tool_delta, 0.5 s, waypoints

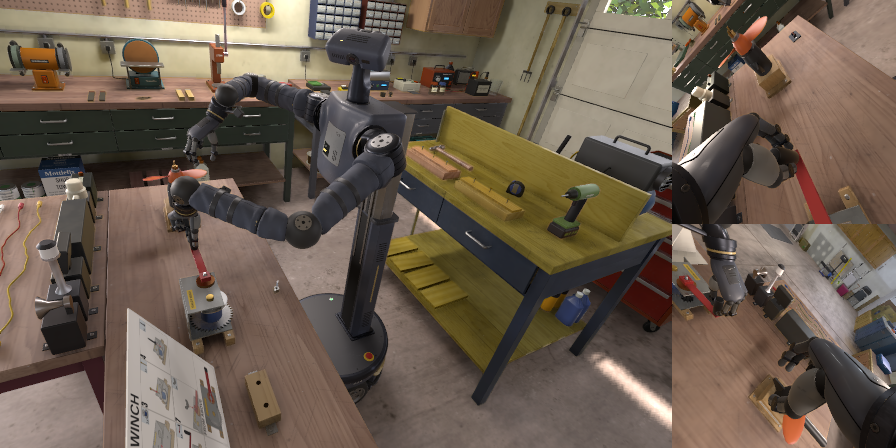R -385 528 1157, 0 100 0, -71 0 -70, 45, tips 15 17 124, 24 77 125, 6 77 125, -9 40 66, -22 39 59. L -351 675 899, 7 99 -12, 50 -14 -86, 18, tips 15 -28 125, 24 -61 126, 7 -61 126, -10 -43 56, -22 -42 51. Base. Camera 821, 6 54 84, 99 -11 0

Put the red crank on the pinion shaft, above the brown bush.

R500500500t500501501i500500500m500500500r500500500l500501499 L508500499500500507485t501488497i499505499m500505498r499501500l500500500 B500500500
